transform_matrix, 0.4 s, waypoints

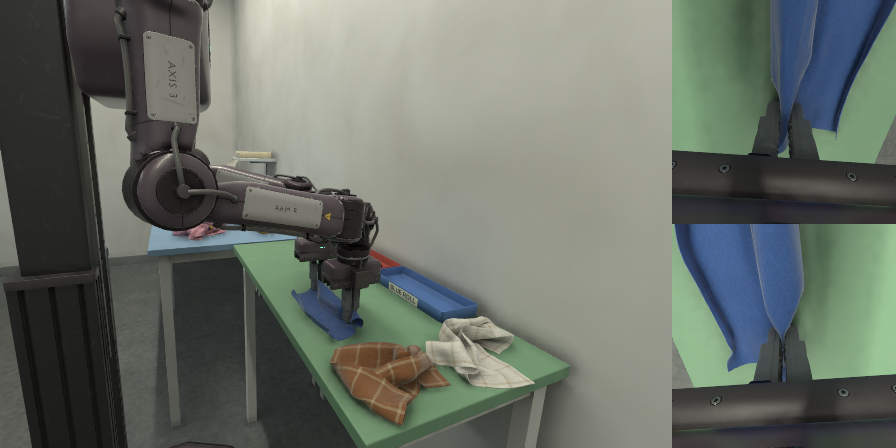R 386 -139 28, 0 1 -100, 100 -1 0, 3. L 388 39 29, 0 -1 -100, -100 0 0, 8. Base. Camera 58 -721 365, 43 88 -21, 90 -44 3
right matrix: 0.011 1.000 -0.002 0.386 1.000 -0.010 0.008 -0.139 0.007 -0.002 -1.000 0.028; gripper: 0.003
left matrix: -0.005 -1.000 -0.004 0.388 -1.000 0.005 -0.007 0.039 0.007 0.004 -1.000 0.029; gripper: 0.008
base: 0.000 0.000 0.000

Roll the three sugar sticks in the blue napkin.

right matrix: 0.009 0.999 0.033 0.404 1.000 -0.009 0.002 -0.144 0.002 0.033 -0.999 0.050
left matrix: -0.004 -0.999 0.033 0.406 -1.000 0.004 -0.002 0.035 0.002 -0.033 -0.999 0.049
